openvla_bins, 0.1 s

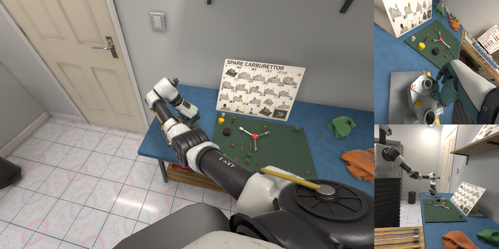R 12 -19 797, -1 65 76, 98 16 -13, 3, tips 17 34 106, 18 60 108, 6 43 71, -10 40 63, -22 39 57. Base. Head -26 49. Camera 694, 0 -65 -76

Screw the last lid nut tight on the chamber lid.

128 128 128 128 127 127 10 128 128 128 128 128 128 128 128 129 128 128 128 128 128 128 128 128 128 128 128
